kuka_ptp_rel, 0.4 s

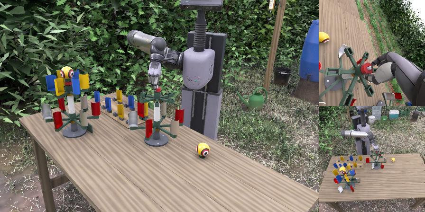R joints 130 37 69 99 -86 -65 49, 536 -47 274, 0 -1 -100, 97 23 0, 13, tips 11 23 104, 12 60 105, 6 37 53, -9 36 47. Torso joints 674. Base. Camera 1550 430 686, -83 -38 -41, -42 91 2

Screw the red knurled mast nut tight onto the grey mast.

PTP_REL {A1 -0.43, A2 0.73, A3 0.46, A4 -0.11, A5 1.09, A6 0.91, A7 -3.41}
GRIP(26.0)
SET_thumb({thumb_x 0.8, thumb_y -14.5, thumb_z -0.7})
SET_index({index_x -0.2, index_y 10.8, index_z 0.2})
SET_middle({middle_x 0.0, middle_y -0.3, middle_z 2.3})
SET_ring({ring_x 0.0, ring_y -1.1, ring_z 2.0})
SET_base({forward -0.1, left 0.2, turn_left 0.04})
